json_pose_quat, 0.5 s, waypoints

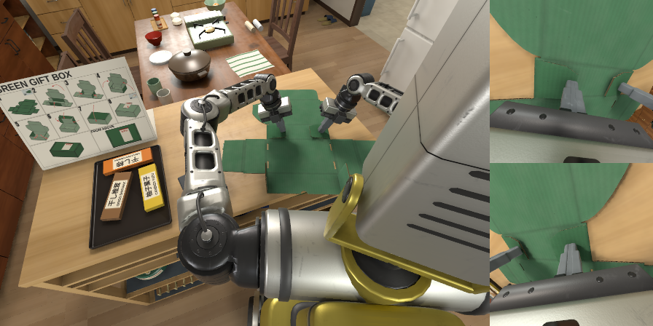R 576 -67 21, 0 34 -94, 1 -94 -34, 0. L 575 81 24, 1 -34 -94, 1 -94 34, 0. Base. Camera -43 149 662, 58 8 -81, 7 -100 -5
{"right": {"position": [0.576, -0.067, 0.021], "rotation": [0.175, -0.985, -0.006, 0.000], "gripper": 0.000}, "left": {"position": [0.575, 0.081, 0.024], "rotation": [0.174, 0.985, 0.005, 0.002], "gripper": 0.000}, "base": [0.000, 0.000, 0.000]}

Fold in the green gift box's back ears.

{"right": {"position": [0.576, -0.095, 0.059], "rotation": [0.201, -0.980, -0.006, 0.000]}, "left": {"position": [0.575, 0.110, 0.059], "rotation": [0.202, 0.979, 0.005, 0.002], "gripper": 0.001}, "base": [0.000, 0.000, -0.001]}
